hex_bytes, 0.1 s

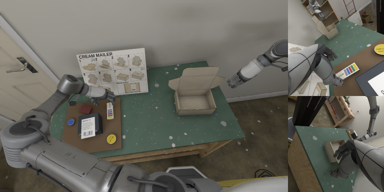R 481 656 490, -10 96 24, -84 4 -54, 45, tips 14 20 134, 25 81 136, 7 81 135, -11 82 131. L -276 707 409, 2 100 0, -99 2 -17, 75, tips 11 -5 134, 25 -97 135, 6 -97 135, -11 -97 131. Base. Camera 823, -5 84 54, 100 6 0

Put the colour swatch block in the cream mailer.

8008008008008008008FA80080080080080080080080080080080080080A7F78AC8008008005AC8067ED80080081680080081A80080081A800800800800
